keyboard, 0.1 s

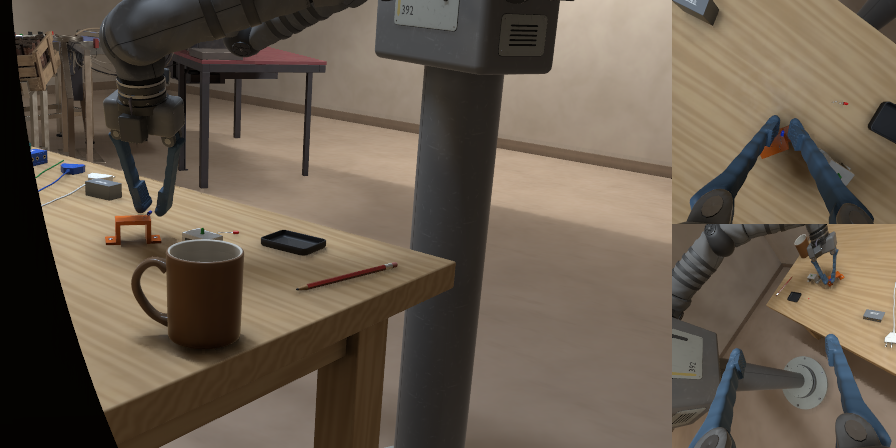R -207 30 1593, 42 60 -68, -89 43 -18, 124. L -246 319 1185, 2 96 26, 97 4 -24, 14. Camera 1169, 1 27 96, 100 -5 0

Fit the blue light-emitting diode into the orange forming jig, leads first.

L> k4 q1 j3
